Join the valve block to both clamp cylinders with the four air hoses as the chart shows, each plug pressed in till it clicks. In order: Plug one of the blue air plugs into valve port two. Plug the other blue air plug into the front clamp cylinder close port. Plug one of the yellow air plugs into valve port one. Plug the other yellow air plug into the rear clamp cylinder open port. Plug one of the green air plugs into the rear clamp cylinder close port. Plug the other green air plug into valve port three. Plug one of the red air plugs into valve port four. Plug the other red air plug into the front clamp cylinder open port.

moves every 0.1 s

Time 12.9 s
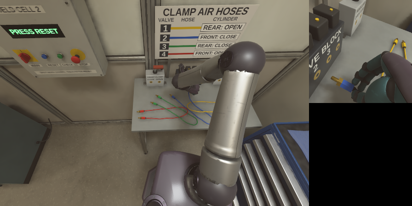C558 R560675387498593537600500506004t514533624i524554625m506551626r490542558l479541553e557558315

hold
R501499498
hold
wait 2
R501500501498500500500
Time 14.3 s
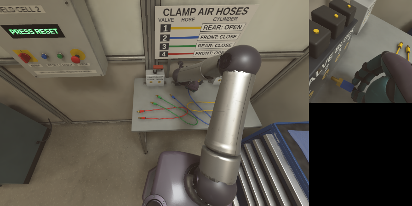C558 R560677392497597526600501510004t514533624i524554625m506551626r490542558l479541553e559562319

hold
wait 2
R500499502
R500499504
R500500506500501500500
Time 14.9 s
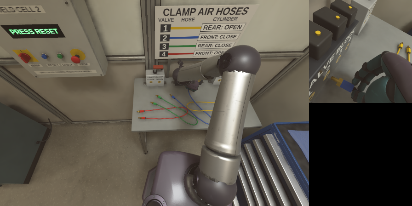C558 R560677393497597526600501510004t514533624i524554625m506551626r490542558l479541553e559563319

R500500506
R500499506
R500499507
R500498507
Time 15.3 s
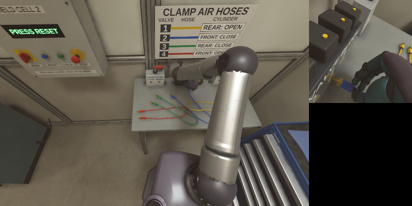C558 R560677395497597526600501509004t514533624i524554625m506551626r490542558l479541553e559564320

R500498508
R500498510
R499498512
R498497515r500500501l500499501
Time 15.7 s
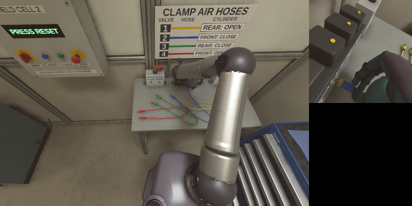C558 R560677398497597525600500509004t514533624i524554625m506551626r490542558l479541553e559566322

R498497516
R498497517t503509498r500499502
R498498516l501500501
R498498514
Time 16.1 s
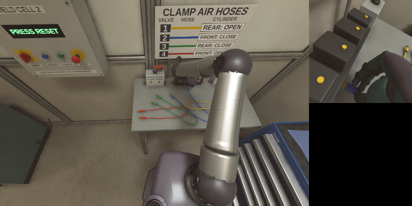C558 R559676402497597525600500509003t509533624i524553624m506550625r490542559l478540554e558568324

R498498510i499499500l500500501
R498498505r500500501
R499498501
R499499497
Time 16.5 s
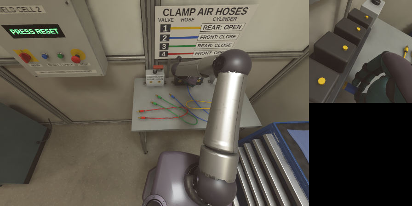C558 R559676402497597524600500509003t508534624i523553625m506551625r490541561l478540555e558568324

R500499493
R500500493
hold
Rt505508498i500497499m499494498
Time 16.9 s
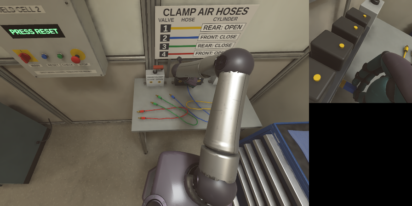C558 R559676400497597526600500509003t512535624i523554625m506551626r490541561l478540555e559567322

hold
hold
hold
R500499500t503504499i499501500m500500498r500500501l501499501
Rt502497500i501508500m501509499r500499503l501499503
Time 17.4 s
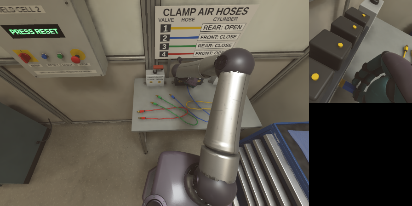C558 R559676400497597526600500509001t513535624i524554625m506550626r490541561l478540555e559567322

R501497500t502492500i501512500m500514499r500498504l500499504
R501488497t502491500i500511500m500515500l500499504
R501478493501499499500t502493500m500509500r500500502l500500502
R497466484502496498500t501498500
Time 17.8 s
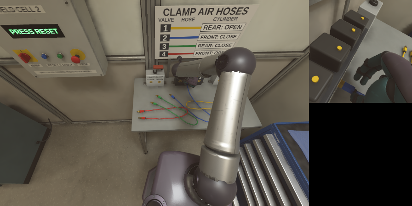C558 R559675400497597526600500509022t515528624i524565625m506565625r490539565l479539559e559565320

R492461475504492496500r500501501
R482469463507484493500
R473483454510477489500
R466502449510471488500
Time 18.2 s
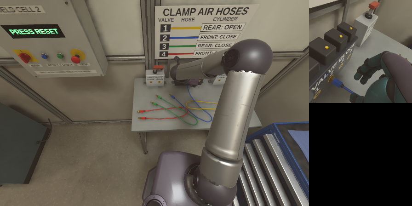C558 R555663390500595532597492523024t515527624i524567625m506567625r491540566l479539559e556553311

R462516449509469488500
R463526452507470490500
R465529458505472493500
R472526467503478495500
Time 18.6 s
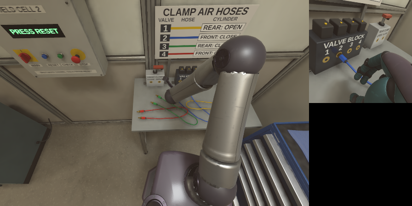C558 R543670375499591541582477552024t515527624i524567625m506567625r491540566l479539559e548551309

R480521476502484497500
R488513486501490498500
hold
hold
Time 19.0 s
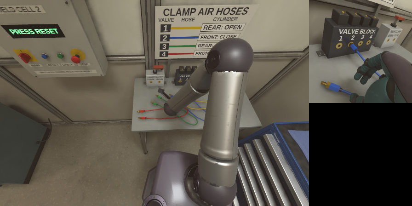C558 R538675369496591542573474563024t515527624i524567625m506567625r491540566l479539559e546554313

R500500498
hold
hold
R501501503496500500500
R501503507491500499500e505499498
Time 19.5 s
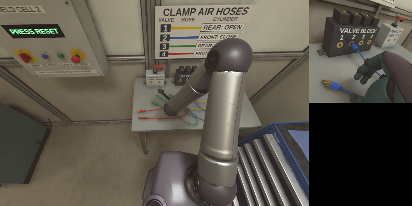C558 R537676369496591541573475564024t515527624i524567625m506567625r491540566l479539559e546554313

R501506513485500499500
R500508517480500499500
R499509520477500499500
R498511520477500500500
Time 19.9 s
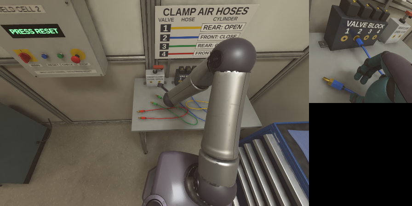C558 R538678373498597526573484567024t515527624i524567625m506567625r491540566l479539559e548554313

R498516517480499500500
R498521513485499500500
R499522507491499500500
R500521503
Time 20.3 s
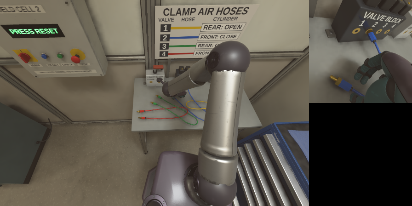C558 R537685378498600503572499569024t515527624i524567625m506567625r491540566l479539559e549559317

R500515500
hold
hold
Rt500502500m500499500
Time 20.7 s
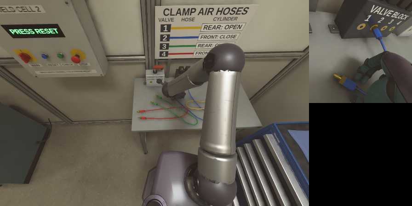C558 R537688378498600502572500569024t515527624i524567625m506566625r491540566l479539559e549562319

Rt500507499i500498500m500497500r500500498l500500498
Rt501512497i499495499m500495498r500500497
Rt501515496i499493498m500493498l501500497
R502502499t501513496i499493498m500494498r499500497
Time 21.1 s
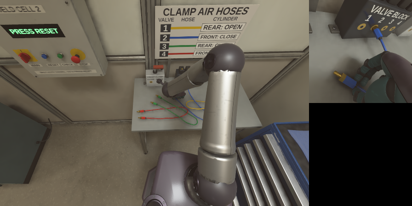C558 R537688378498600502572500569008t516539621i523563624m506560623r491540563l479539557e548562319

R501501498r499500497l501501498
Rt501506498m500497499l500500498
R500501497t501506498i500494499r500500497l500500498
Rt501507498l500500498
Rm499497499r500501497l500501498
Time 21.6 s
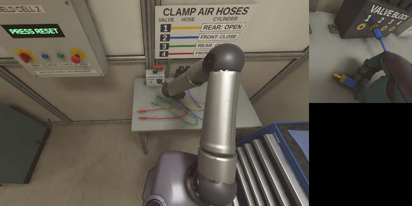C558 R537688379498600502572499569006t516540621i523562624m507559623r490540560l479540554e548562319

Rt501508498i499493499l500501498
Rm499496499r500501498l500501498
Rr500501498
Rt501509497i499492498m500495499l500501499
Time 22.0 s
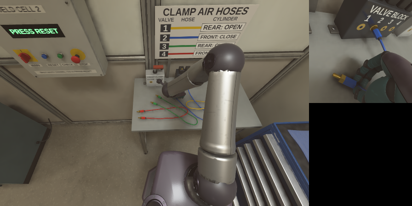C558 R537688379498600503572499569005t515540622i523562625m506559623r490541557l478541552e548562319

Rr500501499
R499499499r500502499
R497494501i499491498m500495498
R491489508t501510497
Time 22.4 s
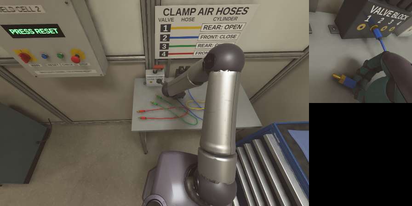C558 R536688378498600502572500569005t515540622i524561625m506558624r490543556l478542551e548561319

R483485518t501508498i499493498m500496499
R475484527t500504500i499496499m500498500
R469486532t500502500
R470481531503502502500t500503499
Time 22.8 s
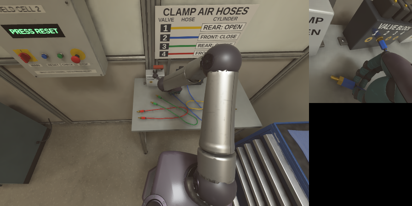C558 R529683386498600502572500569005t515538623i523559625m506558625r490543556l478542551e547563320

R475471525507505505500i500496499m500497499r500499501
R481459513512508507500l501500501
R485450499517512509500
R481453482519516509500r500500501
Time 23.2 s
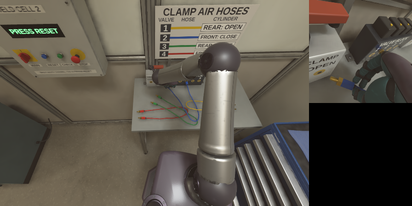C558 R522672392492599513577498563005t515538623i524558625m506557625r490542557l478542552e545559317

R472463468519521508500
R462480465516525507500
R455499472512529506500l500499501
R454515484507530505500r500499501
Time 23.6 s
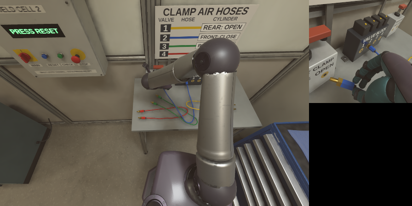C558 R511664384490594534591495541005t515538623i524558625m506557625r490543557l479541552e536554312

R456527495503530505500r500499502l500499501
R463530501501526504500
R471527503499520503500l501500501
R481519502499513502500
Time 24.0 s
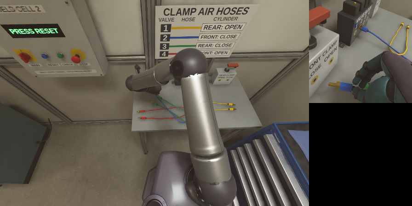C558 R499672383497592538599499511002t515540623i523556624m506557625r490542559l478541553e525566319

R490510501499507502500t501504499
Rt501505499i500499500m500497499
Rt501505499r499500499l500500499
Rt500504499i499498499m500497499r499501499
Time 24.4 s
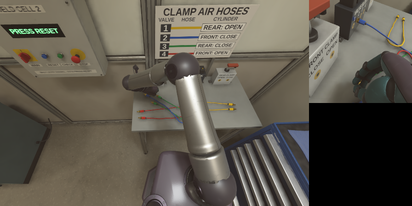C558 R496675384498593538600500505000t516544622i523555624m506555624r490542559l479541554e522570321

R501500499500500500500t499497502i500498501m500498501r500499507l500498506
Rt499497502
R501497499t499488502i501508501m500510501r500499503l500499503
R501487499t500486501i500512500m500513501r500500502l500500502
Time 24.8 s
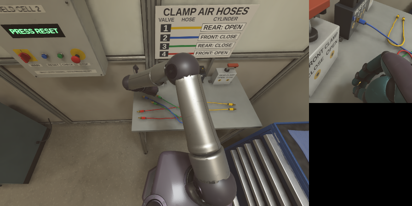C558 R496675384498593537600500505000t515540624i523555625m506555625r490540565l479539559e522570321

R501475498500499500500i500511500
R501467494501491498500t500493500
R500465490502482496500
R500473485503473494500
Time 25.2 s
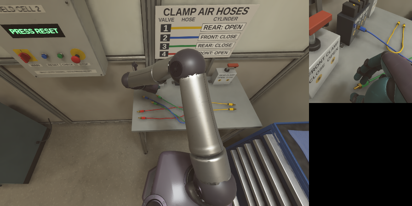C558 R496667383496592538599498513023t515528624i523566625m506566626r490540566l478539560e525563317

R500485482503467493500
R500498481504464492500
R500508480504463491500
R500515479505463490500
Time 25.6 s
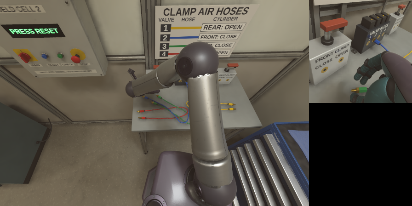C558 R495664378490591539587489549024t515527624i523566625m506566626r490540566l478539560e528555311

R499520479505463489500
R499523479505465489500
R498524481505468490500
R499521484504474492500
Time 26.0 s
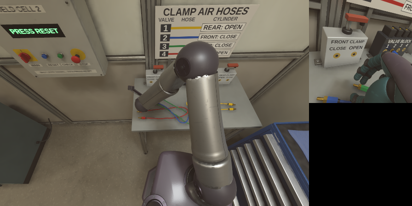C558 R495671372485591539559476577024t515527624i523566625m506566626r490540566l478539560e526555310

R499517487503480494500
R500510491502488497500
hold
R501501498
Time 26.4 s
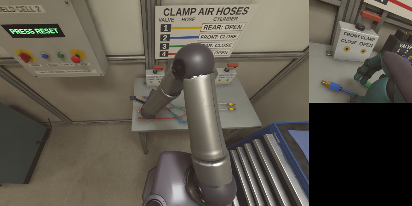C558 R494675369483591539544471585024t515527624i523566625m506566626r490540566l478539560e526557312

hold
hold
R499501503496500498500
R498503506492500496500
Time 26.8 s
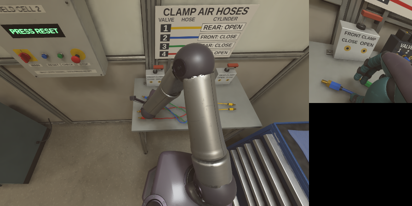C558 R494676369483591538543472586024t515527624i523566625m506566626r490540566l478539560e526557312

R496505512486500494500
R494507515481500493500
R492508517478500492500
R491510517478499493500
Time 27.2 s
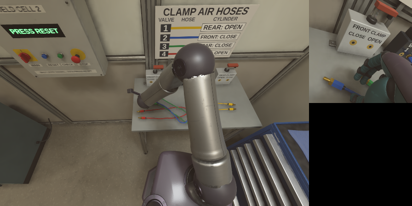C558 R493679373492598518541487590024t515527624i523566625m506566626r490540566l478539560e526557312

R491515515481499494500
R493519511485499496500
R496522506491499497500
R499521502
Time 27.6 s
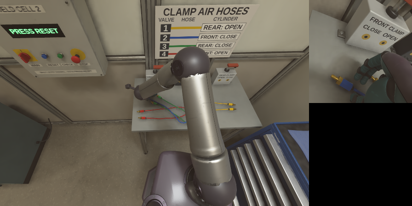C558 R491685376497600502540499592024t515527624i523566625m506566626r490540566l478539560e526562316

R500515500
hold
R501502499500500500500
Rm500501500
hold
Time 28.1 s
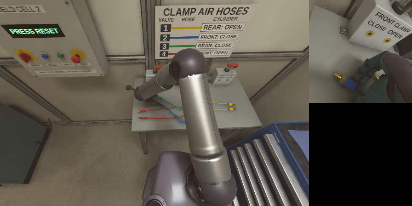C558 R490688377498600501540500592023t515527624i523566625m506566625r490540566l478539560e525565318

hold
R501501499t500504500i500495500m500496500
hold
Rt500505500i500494500m500495500
Rt500505500i500494500m500495500
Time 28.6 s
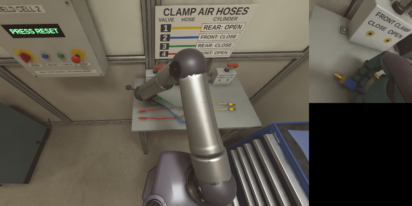C558 R490688377497600501540500592018t515529624i523562626m506562625r490540566l478539560e525565318

Rt500505500i500494500m500495500
Rt500506500i500494500m500495500
Rt500507499i500494499m500495500
Rt500508499i500499499m500495500
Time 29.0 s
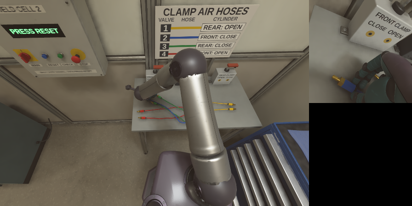C558 R490688377497600501540500592010t514531625i524556626m506556625r490540566l478539560e525565319

Rt501503499m500495500
Rm500495500
Rt501502499m500495500
R501500499m500495500
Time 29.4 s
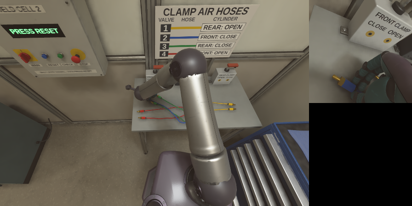C558 R490688377497600501540500592008t515531625i524557625m506550626r490540566l478539560e525565318

R501494498t501510497i499497499m500498498r500500499l500500499
R501485497501501501500t501517495i499494498m499496497r500500497l501500497
R502469498504504504500t502522493i498491497m499493495
R504457498507509507500t502517495i499493498m499493497r500500497l501501497
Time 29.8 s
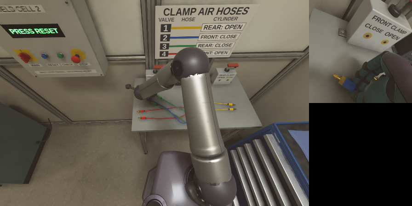C558 R491684376496600502541499591005t515533624i524556625m506551625r490540564l479539558e527562316

R505456498511517509500t501512497i499496499m500496498r500500497l501501497e501473477
R506462498514523510500t501510498
R506472499515528510500r500500497l500500498
R506480500515531509500r500500497l500500498
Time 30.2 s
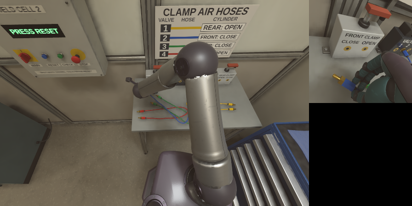C558 R492672377488598517560493579005t515534625i524556626m507551626r490540561l479540555e526554310

R507488502513533509500t501512496i499495498m499494497l500500498
R506495504511534508500t501513496i499494498r500501498l500501498
R506502506507535507500m499493497r500501498
R505508508504535507500l500501499
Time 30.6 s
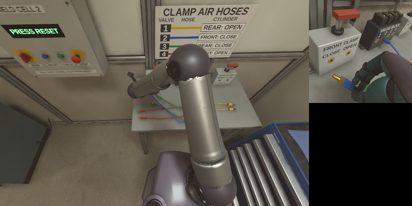C558 R494669379489593534586492550005t515534625i524556626m507552626r490541558l479540552e522557310

R505512509502535507500r499501498l500501499
R505515509500533506500
R504514508499527505500r499501499l500501499
R503511506498520503500r500501499
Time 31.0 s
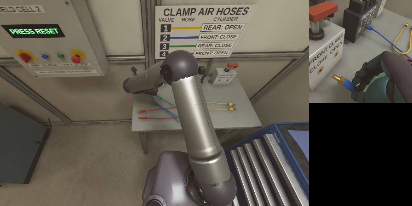C558 R495673383496592538599498516005t515534625i524556625m507551626r490542556l478542551e519565316

R503506503499512502500
hold
hold
hold
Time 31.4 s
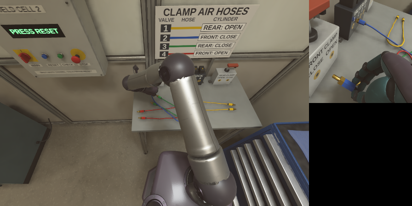C558 R496675384498593538600500505005t515534625i524556625m507551626r490543556l478542551e518568318

hold
R500500501496500500500
R500500502492500500500
R501500505487500500500
R501501507483500500500
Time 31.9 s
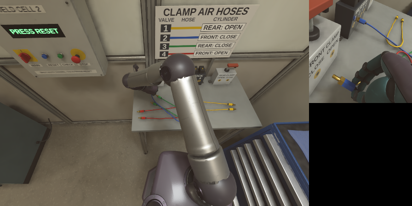C558 R496675384499595531600500505005t515534625i524556625m507551626r490543556l478542551e519570320

R501502509481500500500
R501502510481500500500
R501502511484500500500
R500502511488500500500
